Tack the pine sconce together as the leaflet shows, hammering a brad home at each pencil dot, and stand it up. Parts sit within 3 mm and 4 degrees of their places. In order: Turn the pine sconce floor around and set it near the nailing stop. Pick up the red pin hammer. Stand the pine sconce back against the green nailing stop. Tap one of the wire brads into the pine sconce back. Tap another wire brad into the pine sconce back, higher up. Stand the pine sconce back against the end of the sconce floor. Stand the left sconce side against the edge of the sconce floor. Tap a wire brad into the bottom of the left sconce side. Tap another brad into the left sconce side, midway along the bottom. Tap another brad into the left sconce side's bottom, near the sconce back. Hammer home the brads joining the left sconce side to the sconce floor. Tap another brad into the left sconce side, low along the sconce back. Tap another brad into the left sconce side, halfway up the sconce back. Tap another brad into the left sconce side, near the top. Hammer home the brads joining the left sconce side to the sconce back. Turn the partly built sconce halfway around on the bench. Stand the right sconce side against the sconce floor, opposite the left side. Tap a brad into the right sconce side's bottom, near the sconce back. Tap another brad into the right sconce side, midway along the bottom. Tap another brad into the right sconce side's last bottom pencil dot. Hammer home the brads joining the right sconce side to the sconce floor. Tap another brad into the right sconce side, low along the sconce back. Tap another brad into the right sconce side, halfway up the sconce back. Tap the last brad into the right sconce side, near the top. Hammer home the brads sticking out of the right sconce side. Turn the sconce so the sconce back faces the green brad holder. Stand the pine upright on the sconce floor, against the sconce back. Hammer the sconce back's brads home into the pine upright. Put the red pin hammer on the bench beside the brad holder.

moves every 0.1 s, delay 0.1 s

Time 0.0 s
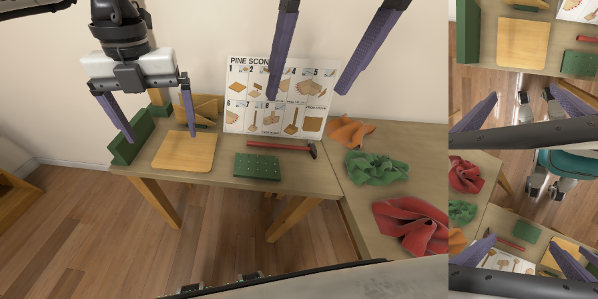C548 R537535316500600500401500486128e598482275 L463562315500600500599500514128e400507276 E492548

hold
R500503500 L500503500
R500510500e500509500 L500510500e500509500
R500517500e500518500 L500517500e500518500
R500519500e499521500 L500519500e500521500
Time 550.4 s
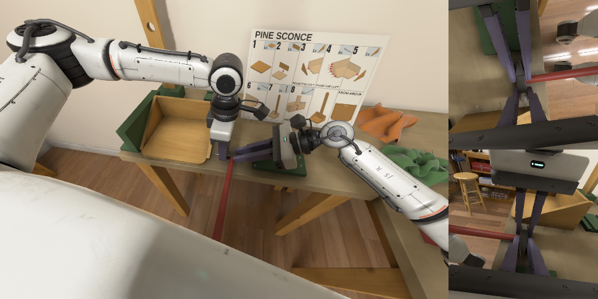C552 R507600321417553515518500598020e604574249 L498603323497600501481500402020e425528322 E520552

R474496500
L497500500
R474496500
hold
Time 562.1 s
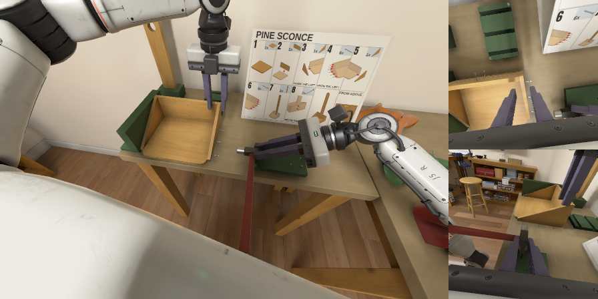C552 R523592319415550515517500599020e612571242 L493579353500600501598500482034e425516320 E520552

L500522500
L500513500
hold
hold
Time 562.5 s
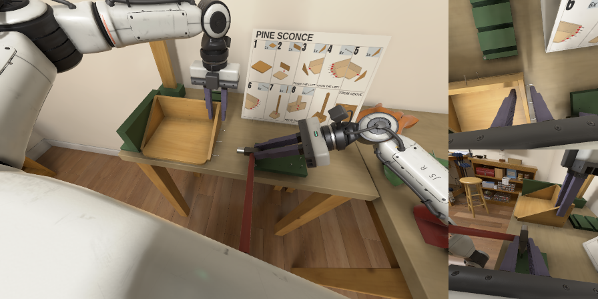C552 R523592319415550515517500599020e612571242 L493588353500600500598500482034e425520321 E520552

L500499500500500500466
hold
hold
hold
hold
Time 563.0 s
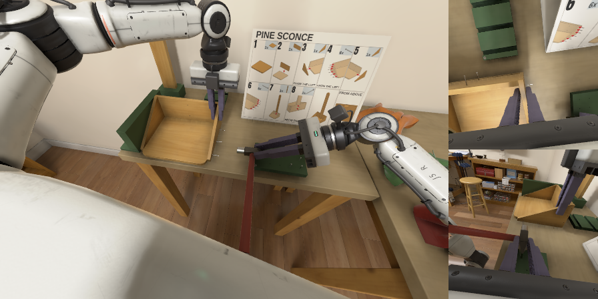C552 R523592319415550515517500599020e612571242 L493588353500600500598500482010e425520321 E520552

hold
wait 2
R504501522499501500500 L498502500
R508503545499502500500 L497504500
R509504556
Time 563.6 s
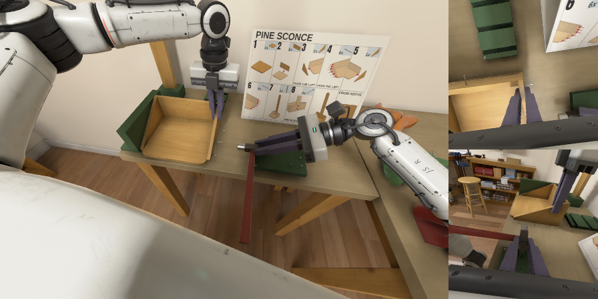C552 R524592325415550515517500599020e610570245 L493588353500600500598500482010e424520321 E520552

R510506556
R508514545
R505522530500502500500
R502517515
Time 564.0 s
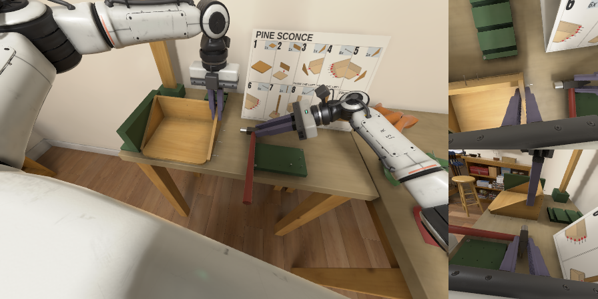C552 R527597346415550515517501598020e597567261 L493588353500600500598500482010e424520321 E520552

R493506506
R452500505
R422499507
R471499502
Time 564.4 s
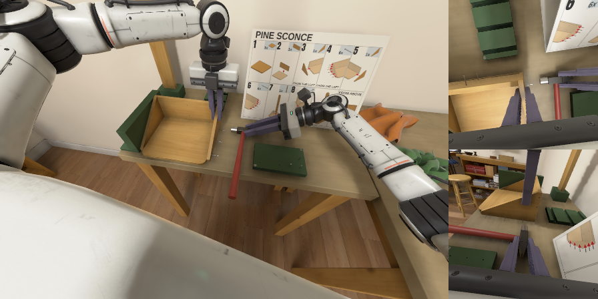C552 R514600350415550516519500598020e591568265 L492588353500600500598500482010e424520321 E520552

R530499495
R546502496
R539499497 L498504500
R518499498
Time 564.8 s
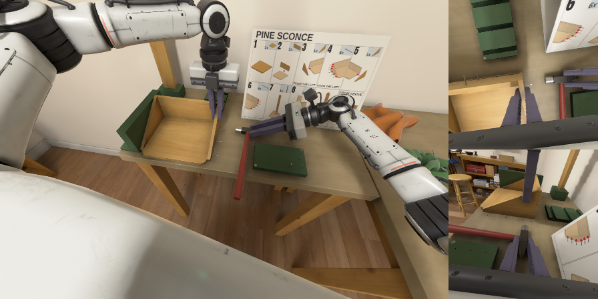C552 R525600349415550516519500598020e592567264 L493588353500600500598500482010e424520321 E520552

R505499500
hold
hold
R451500504499499500500
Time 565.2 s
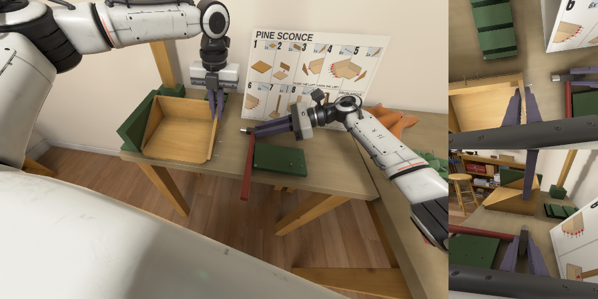C552 R528600349415550516519500598020e594567263 L493588353500600500598500482010e424520321 E520552

R415499507499498501500
R465499502
R530498496
R547502496
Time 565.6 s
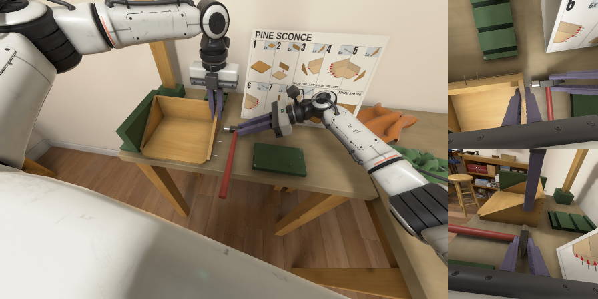C552 R514599350415550514517500599020e587567267 L493588353500600500598500482010e424520321 E520552

R540499496
R519499498
hold
hold
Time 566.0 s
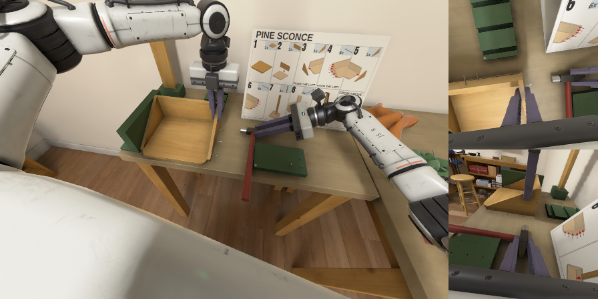C552 R528600348414550515517500599020e594567264 L493588353500600500598500482010e424520321 E520552

hold
R450500505499499500500
R414500508
R464499502
R530498495
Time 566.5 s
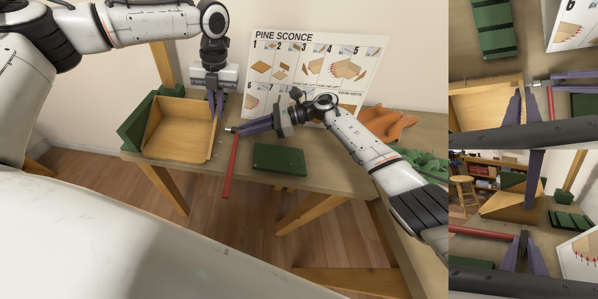C552 R512600350415551514517501599021e586567268 L492588353500600501598500482010e424520321 E520552

R547502496
R541500496
R520499498
R506499500
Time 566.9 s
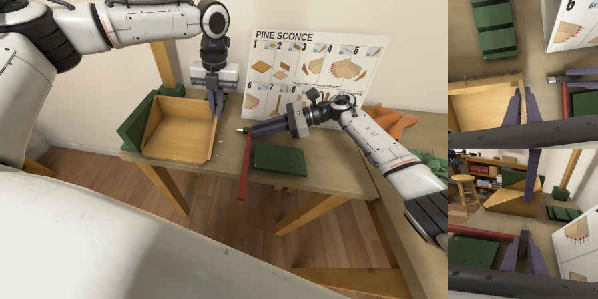C552 R526600348414550514516500599020e592566265 L493588353500600501598500482010e424520321 E520552

hold
hold
R450500505
R414500508
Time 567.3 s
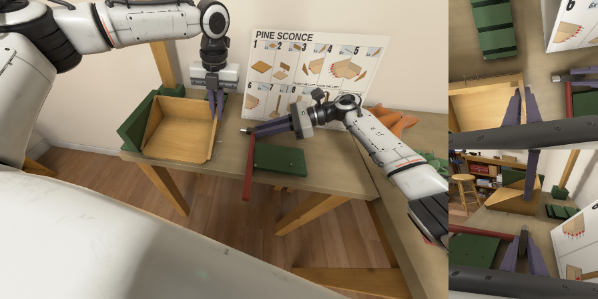C552 R528600349415550514516500599020e593566264 L493588353500600501598500482010e424520321 E520552

R463500502
R530498496
R548502496
R542500496
